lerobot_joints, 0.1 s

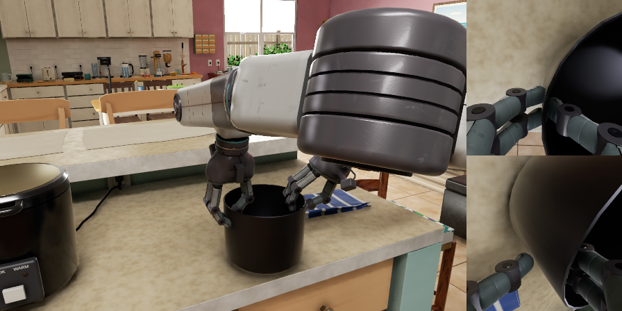R joints 100 -18 -101 69 73 -51 13, 554 360 1013, 34 47 -81, 0 86 50, 17, tips 0 -19 145, 12 15 147, -12 15 147. L joints -31 108 27 84 -75 70 -87, 553 525 1019, 18 0 -98, 0 -100 0, 0, tips 0 8 144, 12 -5 145, -12 -4 146. Torso joints 263. Camera -46 779 1341, 87 -39 -29, -41 -91 -2
{"right_j1.pos": 100.0, "right_j2.pos": -18.4, "right_j3.pos": -101.2, "right_j4.pos": 69.5, "right_j5.pos": 73.5, "right_j6.pos": -50.9, "right_j7.pos": 12.8, "right_grip.pos": 13, "right_thumb_x.pos": 0.0, "right_thumb_y.pos": -18.6, "right_thumb_z.pos": 145.0, "right_index_x.pos": 11.5, "right_index_y.pos": 15.2, "right_index_z.pos": 146.5, "right_middle_x.pos": -11.5, "right_middle_y.pos": 15.2, "right_middle_z.pos": 146.6, "left_j1.pos": -30.9, "left_j2.pos": 108.4, "left_j3.pos": 27.2, "left_j4.pos": 84.4, "left_j5.pos": -74.7, "left_j6.pos": 70.2, "left_j7.pos": -87.1, "left_grip.pos": 0, "left_thumb_x.pos": 0.0, "left_thumb_y.pos": 7.7, "left_thumb_z.pos": 144.1, "left_index_x.pos": 11.5, "left_index_y.pos": -5.4, "left_index_z.pos": 145.4, "left_middle_x.pos": -11.5, "left_middle_y.pos": -4.1, "left_middle_z.pos": 145.9, "t1.pos": 263.3}

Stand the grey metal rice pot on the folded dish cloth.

{"right_j1.pos": 100.0, "right_j2.pos": -18.4, "right_j3.pos": -101.2, "right_j4.pos": 69.5, "right_j5.pos": 73.5, "right_j6.pos": -50.9, "right_j7.pos": 12.8, "right_grip.pos": 7, "right_thumb_x.pos": 0.0, "right_thumb_y.pos": -14.6, "right_thumb_z.pos": 145.0, "right_index_x.pos": 11.5, "right_index_y.pos": 10.2, "right_index_z.pos": 146.5, "right_middle_x.pos": -11.5, "right_middle_y.pos": 10.2, "right_middle_z.pos": 146.6, "left_j1.pos": -30.8, "left_j2.pos": 108.4, "left_j3.pos": 27.2, "left_j4.pos": 84.4, "left_j5.pos": -74.6, "left_j6.pos": 70.2, "left_j7.pos": -87.1, "left_grip.pos": 0, "left_thumb_x.pos": 0.0, "left_thumb_y.pos": -14.1, "left_thumb_z.pos": 130.7, "left_index_x.pos": 11.5, "left_index_y.pos": 12.1, "left_index_z.pos": 135.8, "left_middle_x.pos": -11.5, "left_middle_y.pos": 15.6, "left_middle_z.pos": 135.4, "t1.pos": 263.3}
